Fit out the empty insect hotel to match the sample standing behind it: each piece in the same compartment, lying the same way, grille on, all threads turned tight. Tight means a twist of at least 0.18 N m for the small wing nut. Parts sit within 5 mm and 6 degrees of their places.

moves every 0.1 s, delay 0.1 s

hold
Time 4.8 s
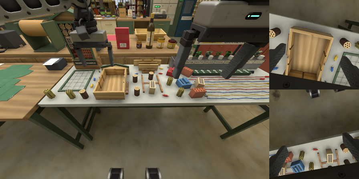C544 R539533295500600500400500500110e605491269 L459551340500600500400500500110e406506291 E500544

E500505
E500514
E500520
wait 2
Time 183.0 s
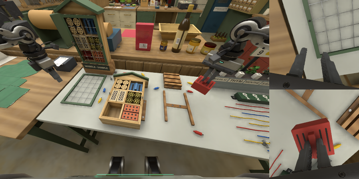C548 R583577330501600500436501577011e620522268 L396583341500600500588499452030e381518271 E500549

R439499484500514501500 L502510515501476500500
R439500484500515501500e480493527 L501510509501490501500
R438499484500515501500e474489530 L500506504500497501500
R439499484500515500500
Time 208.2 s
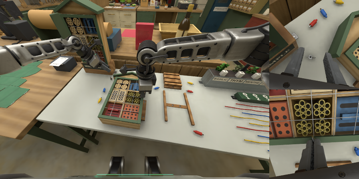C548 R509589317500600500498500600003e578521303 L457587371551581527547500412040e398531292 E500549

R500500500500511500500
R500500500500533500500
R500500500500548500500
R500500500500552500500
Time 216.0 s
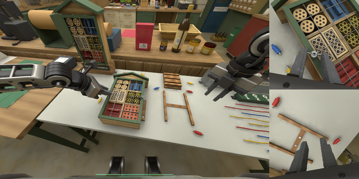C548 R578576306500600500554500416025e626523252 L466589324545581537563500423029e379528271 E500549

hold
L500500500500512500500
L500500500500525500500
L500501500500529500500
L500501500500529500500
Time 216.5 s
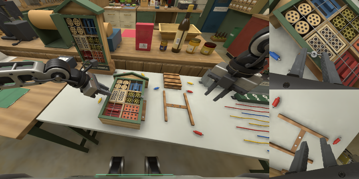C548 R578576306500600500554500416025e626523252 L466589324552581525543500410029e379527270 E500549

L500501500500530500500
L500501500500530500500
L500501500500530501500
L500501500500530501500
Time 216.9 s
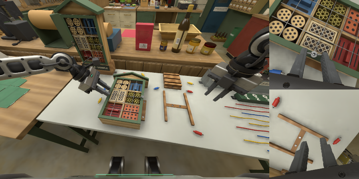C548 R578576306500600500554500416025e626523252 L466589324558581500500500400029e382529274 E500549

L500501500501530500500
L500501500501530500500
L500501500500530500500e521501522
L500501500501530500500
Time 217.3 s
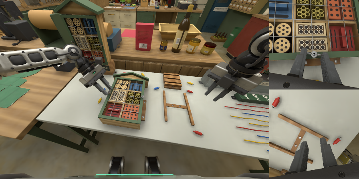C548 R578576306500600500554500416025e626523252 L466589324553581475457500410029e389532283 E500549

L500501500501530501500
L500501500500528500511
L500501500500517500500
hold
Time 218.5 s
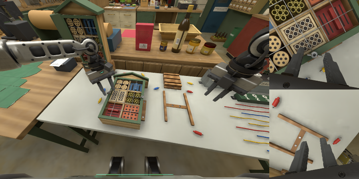C548 R578576306500600500554500416025e626523252 L466590324519596477423500436040e399527293 E500549

L500499500516501513500
L500499501515500512500
L500499501509500507500
L500500500503500503500
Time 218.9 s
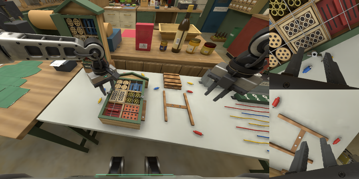C548 R578576306500600500554500416025e626523252 L466589324501600500423501437040e402520294 E500549

hold
hold
L496499515500497500500
L495498528500494500500
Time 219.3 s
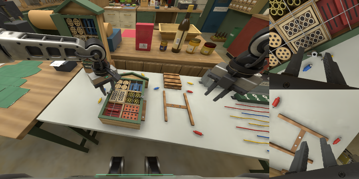C548 R578576306500600500554500416025e626523252 L466589324500600501423500436040e402519294 E500549

L505499525499493500500
L520499515500493499500
L524500500500492500500
L522500489501492500500
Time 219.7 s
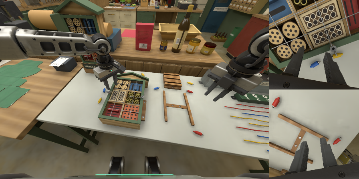C548 R578576306500600500554500416025e626523252 L470589333500600500430500428040e407520297 E500549

L515500481501493500500
L505500479500493499500
L491500483500492499500e487494492
L480500491500492500500e482494489
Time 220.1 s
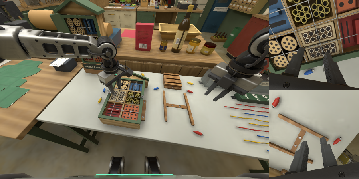C548 R578576306500600500554500416025e626523252 L474589326500600501439501421039e410519298 E500549

L475500502499493500500
L475500514499493500500
L483501521500492501500
L496500522500492501500
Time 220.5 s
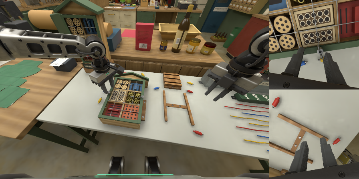C548 R578575306500600500554500416025e626523252 L465588328501600500448500414040e403518294 E500549

L511500517500493501500
L520500509501493500500
L524500496501493500500
L521499486500493499500
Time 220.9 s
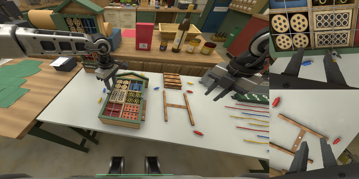C548 R578575306500600500554500416025e626523252 L470589333499600500458500409040e408519297 E500549

L510499480500493499500
L495500481500492500500
L482501487500492500500
L474501496500492500500
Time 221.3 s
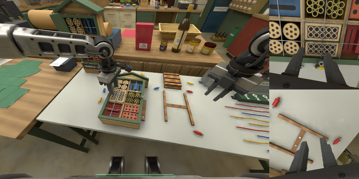C548 R578575306500600500554500416025e626523252 L472589326500600500468500405040e408518297 E500549

L473500508500493500500
L478500517499493501500
L493500520499493501500
L507500518500493500500
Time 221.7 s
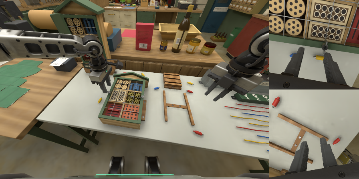C548 R578575306500600500554500416025e626523252 L462589330500600500479500402041e402518293 E500549

L519500512501492500500e519496511
L525500502501492500500
L523500491500493500500
L514500483500493500500
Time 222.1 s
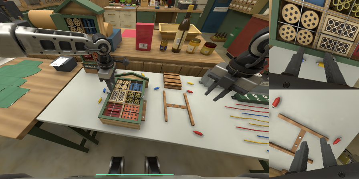C548 R578576306500600500554500416025e626523252 L470589333500600500491500400040e408518297 E500549

L498500480500493499500
L485500482500492499500
L475501491500492500500
L471500501499493500500
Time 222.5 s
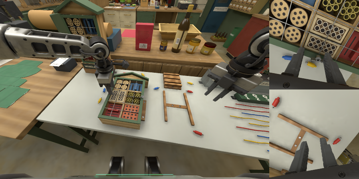C548 R578576306500600500554500416025e626523252 L468589326500600501502501400040e406517296 E500549

L477500512499493500500
L489500519500492500500
L504500520501492501500
L516500517501493501500
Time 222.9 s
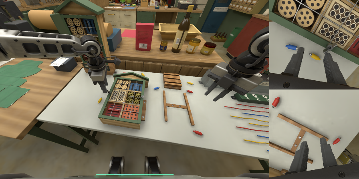C548 R578576306500600500554500416025e626523252 L460589331500600500513500401040e401518293 E500549

L524500506500493500500
L525500496501492500500
L515500486500493500500
L503500480500493500500
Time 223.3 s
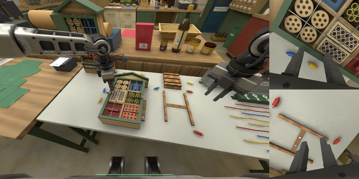C548 R578576306500600500554500416025e626523252 L469589332499600500524501403040e408518297 E500549

L488500480500492499500e485495490
L477500484500492500500
L472500494500493500500
L475501505500493500500
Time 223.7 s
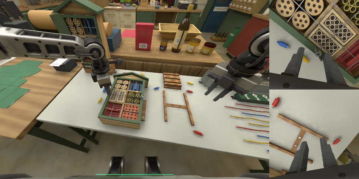C548 R578575306500600500554500416025e626523252 L463589325500600501535501406040e403516294 E500549

L487500516499493500500
L499500521499493501500
L513500520500492500500
L522500513501492500500
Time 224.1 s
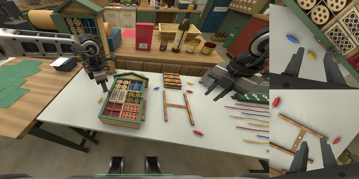C548 R578575306500600500554500416025e626523252 L460589332500600500545500411040e400517292 E500549

L524500502501493500500
L518500490500493500500
L506500480500493500500
L494500476500492500500
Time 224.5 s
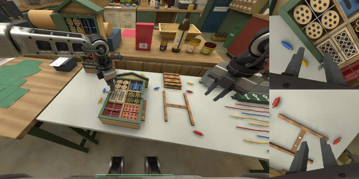C548 R578575306500600500554500416025e626523252 L468589331500600500554500416040e407517296 E500549

L482500481500492500500
L478500488500493500500e480497486
L491500495500496500500e492497494
L508500499e506498504
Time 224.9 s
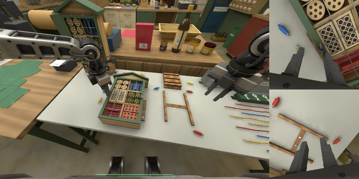C548 R578576306500600500554500416025e626523252 L461589324500600501563501423040e400516292 E500549

L515500500e510499507
L512500500e509499506
hold
L502500500
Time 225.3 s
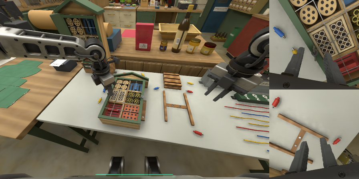C548 R578576306500600500554500416025e626523252 L466589324500600500563500423040e403516294 E500549

hold
hold
L500500500500500500460
hold
hold
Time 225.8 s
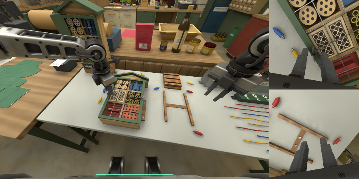C548 R578576306500600500554500416025e626523252 L466589324500600500563501423011e403516294 E500549

hold
L500500499500504500500
L500500500500522500500
L500500500500542500500
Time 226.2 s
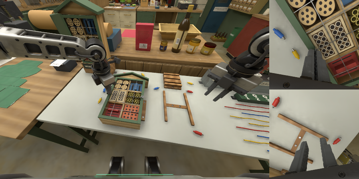C548 R578576306500600500554500416025e626523252 L466589324500600500558501419003e403516294 E500549

L500500500500551500500
L500500500500553500500e500501500
L500500500500553500500
L500500500500553500500
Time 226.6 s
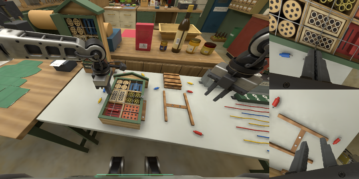C548 R578576306500600500554500416025e626523252 L466589324500600501487501401003e403517294 E500549

L500500500500554500500
L500500500500554500500
L500500500500553501500e500499500
L500500500500553501500
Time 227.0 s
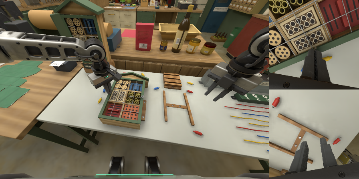C548 R578576306500600500554500416025e626523252 L466589324500600500420500440003e402519294 E500549

L500500500500554500500
L500500500500552500500
L500500500500543500500
L501500500500532500500
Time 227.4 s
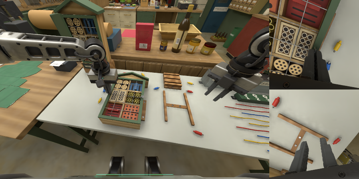C548 R578575306500600500554500416025e626523252 L466589324500600500401500511003e402519294 E500549

L501500500500518500500
L501500500500508500500
hold
hold
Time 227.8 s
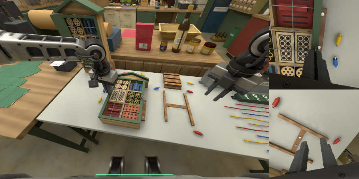C548 R578575306500600500554500416025e626523252 L466589324500600500405500532003e402520294 E500549

L501500500500502500522
hold
L500500500500501500500
hold
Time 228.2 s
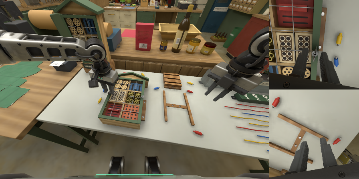C548 R578576306500600500554500416025e626523252 L466589324500600500406500533025e402520294 E500549

hold
L500500500
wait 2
L500493500e500493499
L500484500
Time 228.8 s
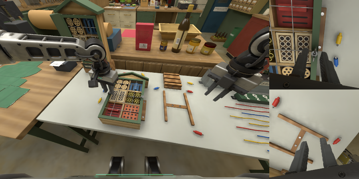C548 R578575306500600500554500416025e626523252 L466589324500600500406500533025e402520294 E500549

L500471500
L498462500500499500500
L490460499500495500500
L477465496500490500500
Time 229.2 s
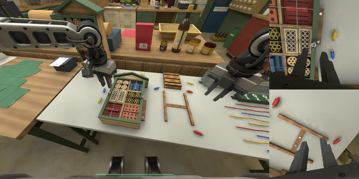C548 R578576306500600500554500416025e626523252 L465576324500600501405500532025e401514292 E500549

L458479494500485500500
L444492492500482500500e462503464
L443500492499483500500e464505462
L450500493499486500500
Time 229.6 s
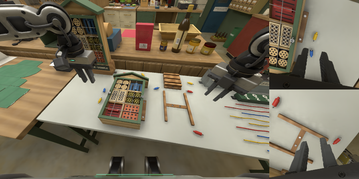C548 R578576306500600500554500416025e626523252 L446568321500600501400500509025e389512281 E500549

L465500495500491500500
L478500497500495501500
L490501499
L497501500
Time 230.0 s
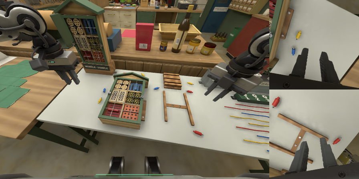C548 R578576306500600500554500416025e626523252 L433568319500600500400500497025e380515270 E500549

hold
hold
hold
hold
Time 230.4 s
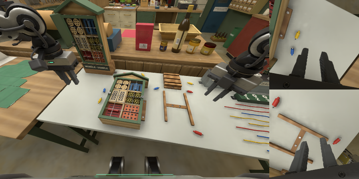C548 R578576306500600500554500416025e626523252 L432568319500600500400500497025e380515269 E500549

hold
hold
hold
hold
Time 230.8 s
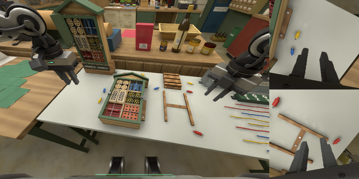C548 R578576306500600500554500416025e626523252 L432568319500600500400500497025e380515269 E500549

done
